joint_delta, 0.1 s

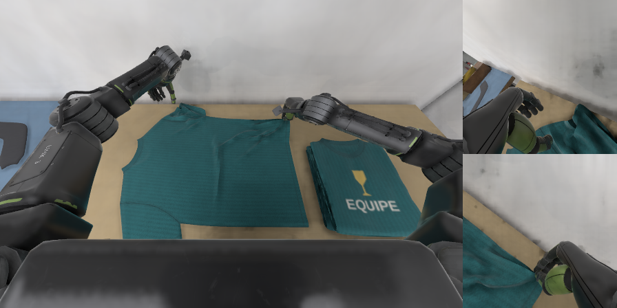R joints 67 54 -78 111 32 -64 67, 554 -221 91, 20 -1 -98, 98 0 20, 0, tips 15 50 120, 19 59 126, 3 57 126, -12 51 122, -28 53 109. L joints 79 22 -77 52 38 -89 88, 673 284 99, 0 2 -100, -51 -86 -2, 47, tips 15 -16 124, 21 -78 125, 4 -78 125, -12 -78 121, -27 -80 110. Torso joints 392. Base. Head 0 57. Camera 94 -1 547, 54 0 -84, 0 -100 0

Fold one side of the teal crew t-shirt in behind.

R504492500485512501490500t506526484i500477490m502488494r500500500l500500500 L509461504417498511497503t500501500i500499500m500498500r500499500l500499500 B500500500 E500500
